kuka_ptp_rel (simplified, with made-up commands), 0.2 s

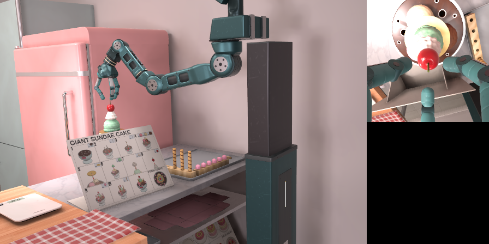R joints -9 70 69 16 -102 164, 660 127 398, -1 0 -100, -83 -56 0, 46, tips 0 -32 152, 27 16 153, -27 16 152. Torso joints 751. Base. Camera -756 1314 563, 62 -76 -16, -78 -63 -4

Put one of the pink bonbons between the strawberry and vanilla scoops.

PTP_REL {A1 0.00, A2 0.42, A3 -0.31, A4 0.00, A5 -0.11, A6 0.03}
